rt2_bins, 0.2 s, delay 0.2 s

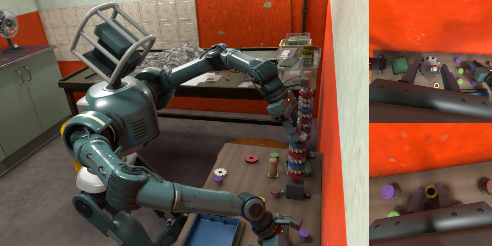R 668 -269 17, 58 6 -81, 9 -100 -1, 29. L 638 9 240, 50 -10 -86, -18 -98 1, 50. Base. Camera 675 -863 741, -38 80 -46, 92 37 -12

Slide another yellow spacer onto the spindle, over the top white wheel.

0 128 128 128 128 128 128 202 128 128 128 128 128 128 106 128 128 128
